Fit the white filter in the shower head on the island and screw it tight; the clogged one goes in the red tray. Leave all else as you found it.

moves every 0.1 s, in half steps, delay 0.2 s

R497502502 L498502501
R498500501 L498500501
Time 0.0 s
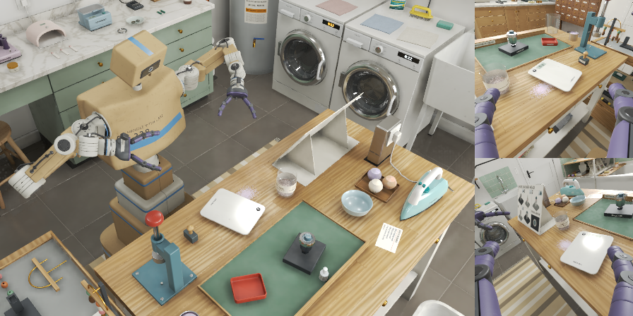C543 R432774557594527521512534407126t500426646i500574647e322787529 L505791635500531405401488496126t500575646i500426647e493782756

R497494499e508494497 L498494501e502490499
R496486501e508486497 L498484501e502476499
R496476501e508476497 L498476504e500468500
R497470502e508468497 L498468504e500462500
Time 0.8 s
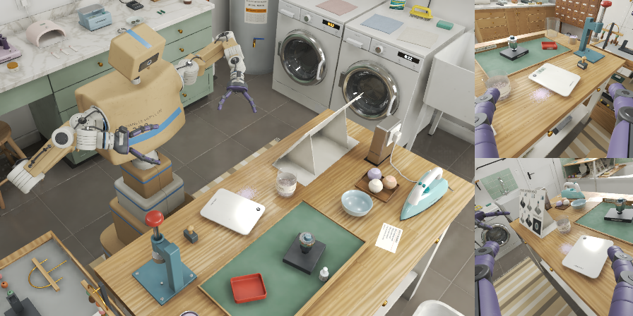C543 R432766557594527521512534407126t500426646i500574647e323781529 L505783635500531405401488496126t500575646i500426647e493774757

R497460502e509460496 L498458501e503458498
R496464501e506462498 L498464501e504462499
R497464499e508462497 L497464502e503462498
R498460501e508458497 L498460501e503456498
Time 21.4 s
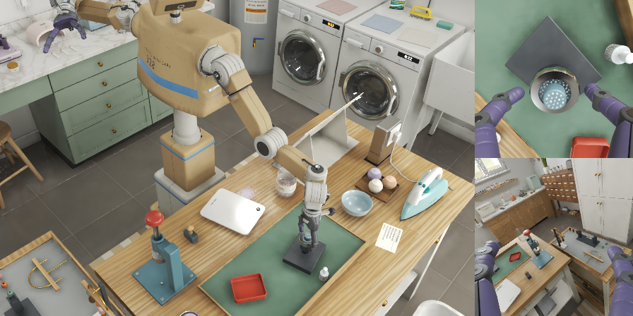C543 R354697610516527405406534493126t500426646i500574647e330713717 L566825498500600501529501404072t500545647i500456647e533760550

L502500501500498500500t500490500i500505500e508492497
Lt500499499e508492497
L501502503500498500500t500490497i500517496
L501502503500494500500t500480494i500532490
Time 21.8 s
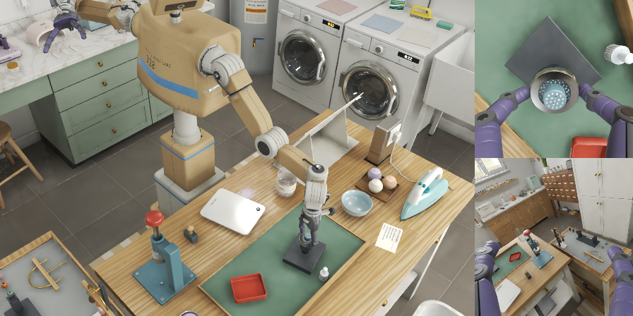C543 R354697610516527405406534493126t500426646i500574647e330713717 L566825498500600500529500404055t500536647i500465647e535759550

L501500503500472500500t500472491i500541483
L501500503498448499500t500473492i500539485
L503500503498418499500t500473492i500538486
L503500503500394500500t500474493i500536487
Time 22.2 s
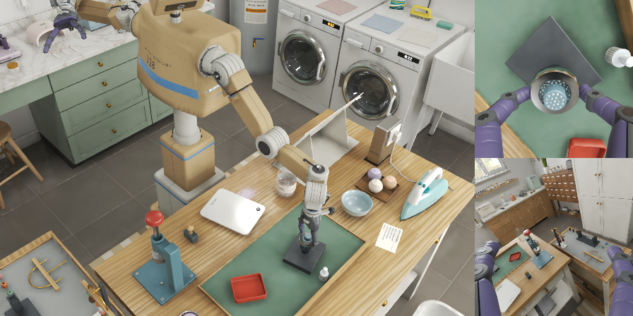C543 R354696610516527405406534493126t500426646i500574647e330713717 L566825498500600501537501407051t500535646i500467646e534759550

L503500503500384500500t500475493i500535488
L502500505500380500500t500476493i500534488
L501500507500384500500t500476494i500533489
L501500507502384501500t500477494
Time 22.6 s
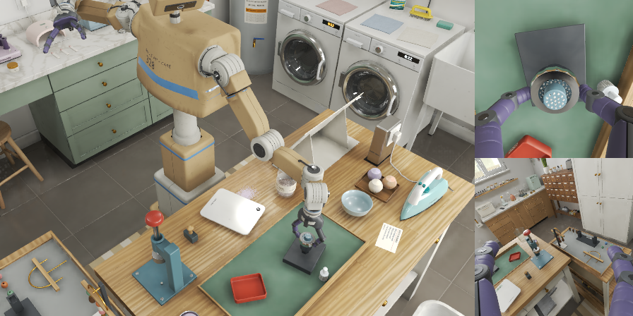C543 R354696610516527405406533493126t500426646i500574647e330713718 L566825497500600500591500459051t500535646i500468646e529763551

L499500508502384501500
L499500508503382499500
L498500510503382499500
L496500509500382500500
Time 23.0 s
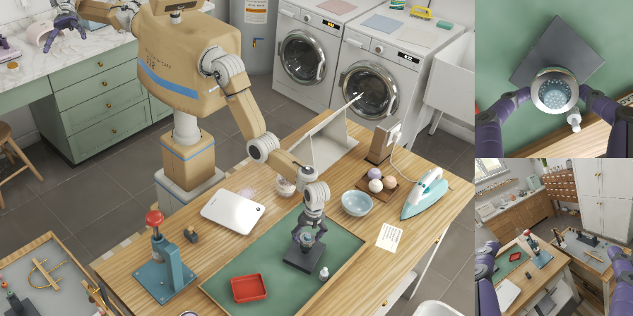C543 R354696610516527405406533493126t500426646i500574647e331713718 L566825497499600499592501538051t500535646i500468646e526765551

L494500508500384500500
L494500508502382501500
L493500506502384501500
L493500506502384501500
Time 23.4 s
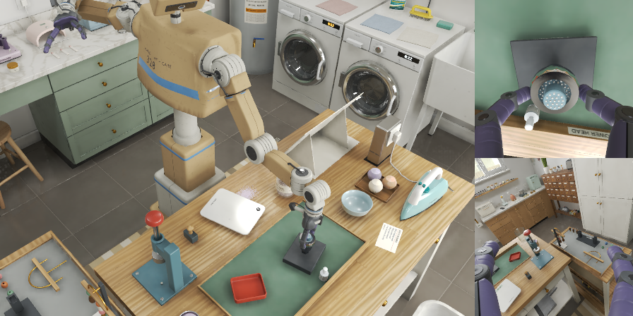C543 R354696610516527405406533493126t500426646i500574647e331713718 L567825497500600499544501590051t500535646i500467646e524766551

L493500506502384501500
L492500503501382503500t500479494i500532489
L492500503499382502500e499484476
L493500501500384500500
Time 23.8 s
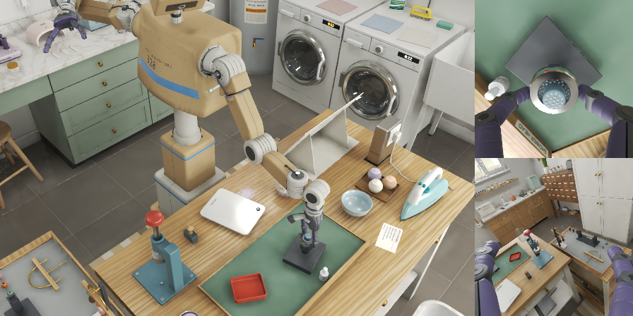C543 R354696610516527405406533493126t500426646i500574647e330713718 L567825498500600500464500593051t500535646i500467647e524765550

L494500500502384501500
L494500498502386501500
L494500498501382503500
L496500498499382502500
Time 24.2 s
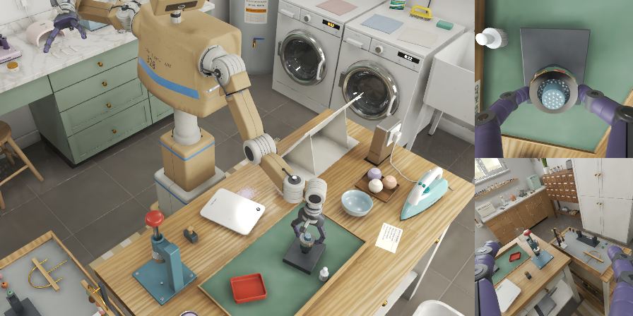C543 R354696610516527405406534493126t500426646i500574647e330713718 L567825499500600500407500537051t500534645i500466646e523762545

L499500497500382500500
L499498497502384501500
L501498498502384501500t500479495i500534489
L501500498500382500500
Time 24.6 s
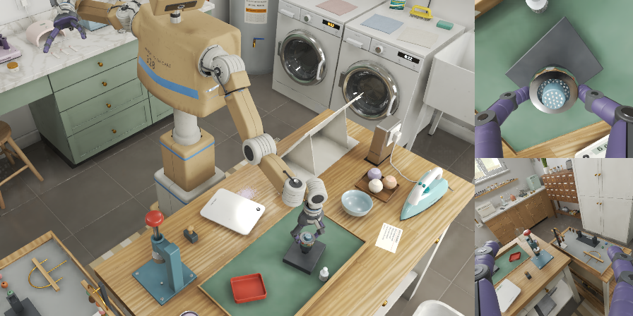C543 R354696610516527405406534493126t500426646i500574647e330713717 L566825499500600500410500456051t500534645i500466646e523757539

L503500499500382500500
L503500499500384500500
L504500502500382500500
L504500502500388500500
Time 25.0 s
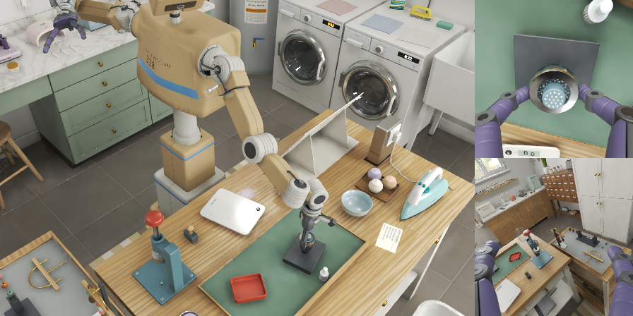C543 R353697610516527405406534493126t500426646i500574647e330713718 L566824498500600500481500402051t500534646i500467646e523748532

L504500502500402500500
L503500503500424500500
L503500503501454498500i500532489
hold
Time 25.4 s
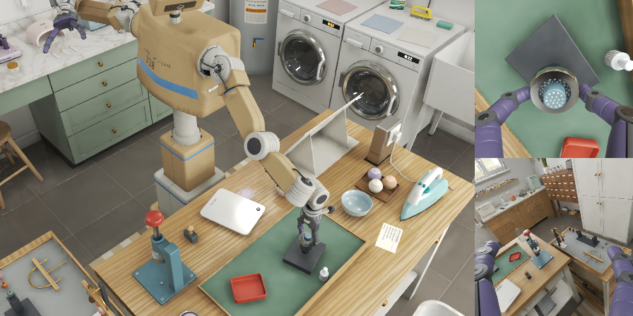C543 R354697610516527405406534493126t500426646i500574647e330713718 L565824498499600500545500411051t500535646i500467646e524745530

hold
L504500506
Lt500484496i500524493
Lt500494499i500508499
L504500506500502500500t500501500i500499500
L505500504500504500500t500503500i500497500
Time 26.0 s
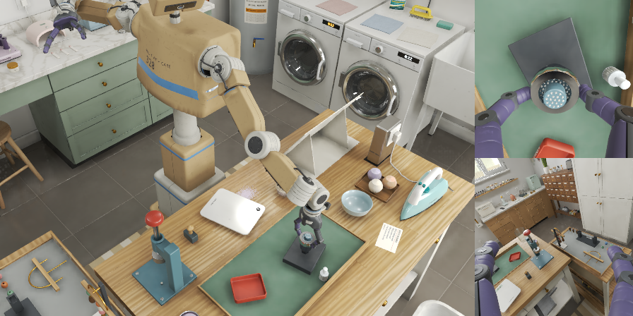C543 R354696610516527405406534493126t500426646i500574647e330713718 L566824498500600500563501422052t500536646i500467646e524744530

L503500503500510500500t500504500i500495500
L501500503500530500500t500507500i500491500
L499502502498552499500t500505500i500493500
L499502502498580499500t500502500e492520510
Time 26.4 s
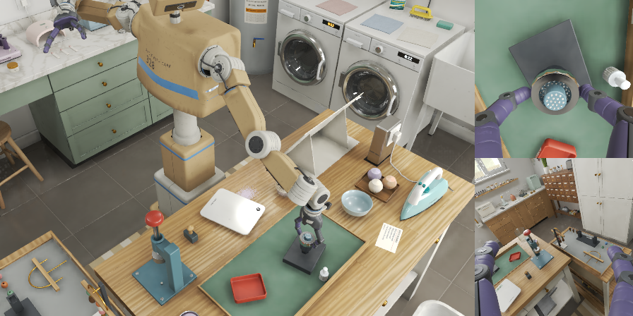C543 R354696610516527405406533493126t500426646i500574647e330713718 L566824498499600500558501419060t500540646i500463647e525744530

L499502502500602500500i500499500
L501502503500614500500t500499500
L501502503500614500500
L502502501498616499500
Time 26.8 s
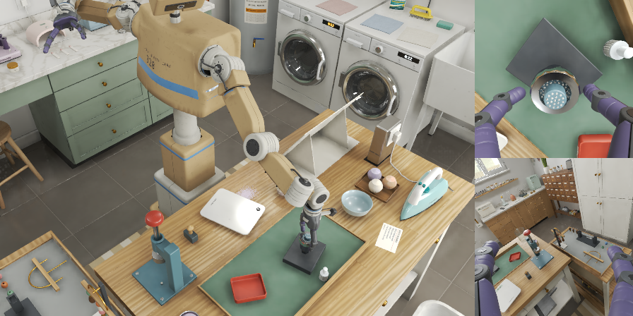C543 R354696610516527405406534493126t500426646i500574647e330713718 L566824498500600500511500401069t500543646i500458647e523747532

L500502500499614502500
L499502502499618502500e501534529
L501502503499614502500
L501502503497616501500
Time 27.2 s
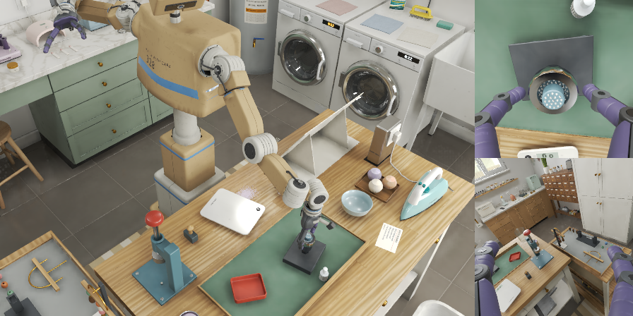C543 R354697610516527405406534493126t500426646i500574647e330713718 L566824498500600501427500431068t500543646i500458647e523754537

L501502503497614501500
L501502503498614499500
L501502503500614500500
L501502503500616500500
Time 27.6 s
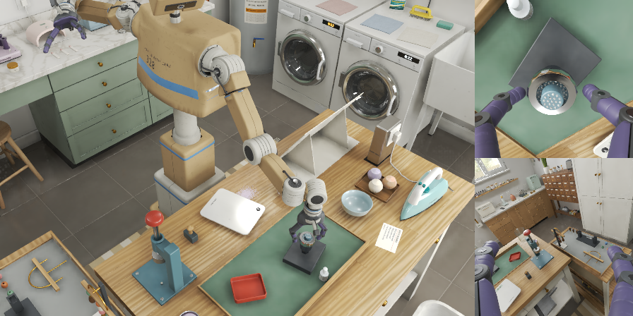C543 R354696610516527405406534493126t500426646i500574647e330713718 L566824498500600500400500497068t500543646i500458647e523759542

L501502503499616502500
L502502501497616501500
L501502503497614501500
L501502503497616501500
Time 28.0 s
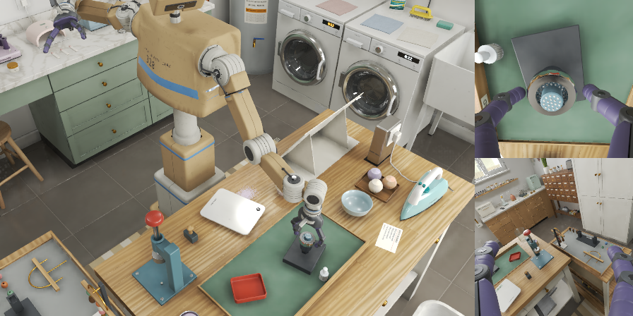C543 R354696610516527405406534493126t500426646i500574647e330713717 L566824498500600501437499578068t500543646i500458647e524764548

L501500503500614500500
L501502503500614500500
L502502501499616502500
L502500501499614502500
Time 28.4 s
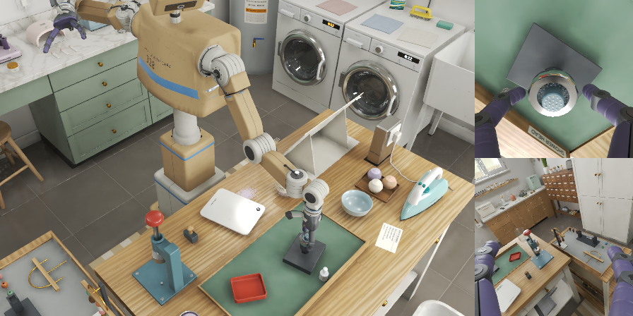C543 R354696610516527405406534493126t500426646i500574647e330713717 L566824498500600501516499599068t500543646i500458647e524766551

L502500501498616499500
L499502502498614499500
L499502502499616502500
L501500503499614502500
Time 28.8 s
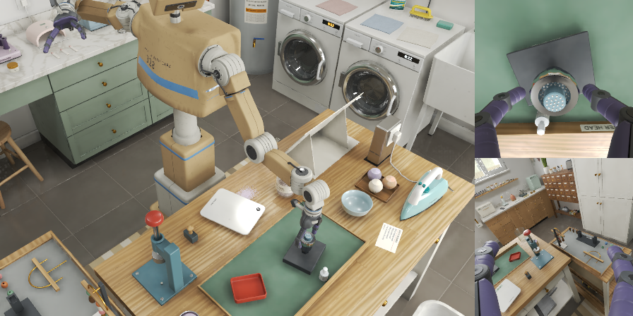C543 R354696610516527405406534493126t500426646i500574647e330713717 L566824498500600500577500564068t500543646i500458647e525766552

L501502503500614500500
L501500503500616500500
L501500503499614502500
L501502503499598502500
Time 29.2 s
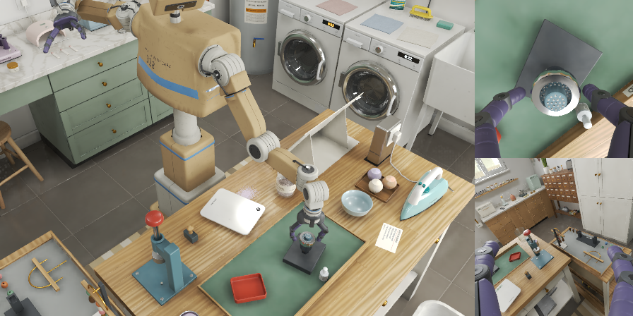C543 R354696610516527405406534493126t500426646i500574647e330713717 L566824498500600500599500487068t500543646i500458647e527764551

L500502500499574502500e510490496
L500500500500544500500
hold
hold
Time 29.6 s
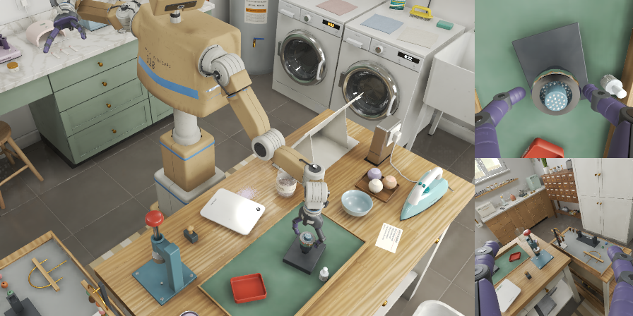C543 R354696610516527405406534493126t500426646i500574647e330713717 L566824498500600500564500424068t500543646i500458647e531761551

L501502503
Lt500494500i500506500
Lt500488500i500512500
L501500503500498500500t500498500i500504500
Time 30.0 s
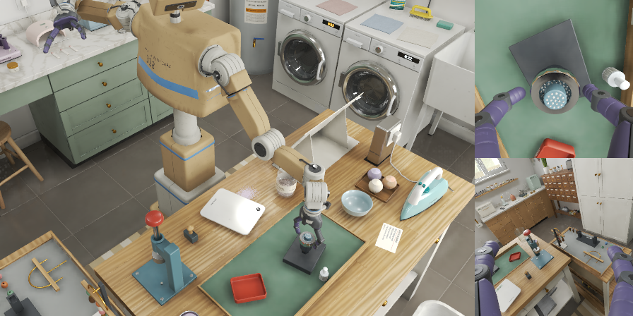C543 R354697610516527405406534493126t500426646i500574647e330713717 L566824498500600500562500422068t500543646i500458647e531761551

Lt500490498i500516497
L499502502499494502500t500480495i500528492
L499502502499472502500t500472492i500538486
L501500503500446500500
